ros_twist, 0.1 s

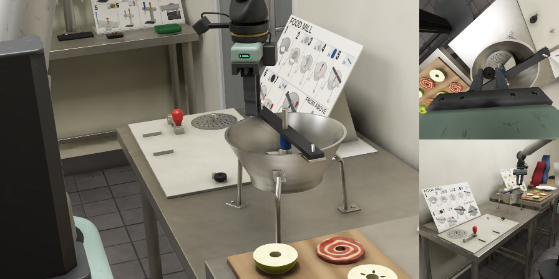R 164 -417 1037, 1 0 -100, 86 -50 1, 26. Base. Camera -955 -29 1434, 90 -24 -36, -29 -96 -7

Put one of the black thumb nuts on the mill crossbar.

twist: {linear: {x: -0.207, y: -0.116, z: 0.002}, angular: {x: 0.00, y: 0.07, z: -0.26}}
gripper: {position: 0.000}
cmd_vel: {linear: {x: 0.000, y: 0.000}, angular: {z: 0.00}}
